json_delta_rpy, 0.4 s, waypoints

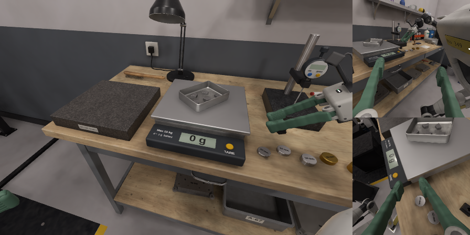R 389 -440 130, 59 46 -67, 53 -84 -11, 38. L 367 121 178, -9 -99 -7, -99 9 -6, 124. Camera 232 -43 407, 68 -39 -62, -49 -87 0

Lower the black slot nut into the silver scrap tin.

{"right": {"position": {"x": -8.7, "y": -79.3, "z": -6.2}, "rotation": {"roll": -3.7, "pitch": 7.0, "yaw": -24.7}}, "left": {"position": {"x": -0.1, "y": 0.2, "z": 0.2}}}
